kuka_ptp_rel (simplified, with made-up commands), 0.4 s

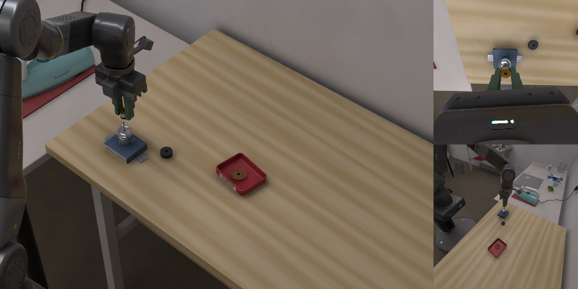R joints -18 39 80 0 61 -161, 578 104 121, 1 0 -100, -1 -100 0, 21. Torso joints 414. Camera -334 -731 1254, 59 38 -71, 55 -84 1

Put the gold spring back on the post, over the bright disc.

PTP_REL {A1 -0.47, A2 0.23, A3 0.96, A4 -0.05, A5 -1.01, A6 -0.24}
GRIP(0.5)
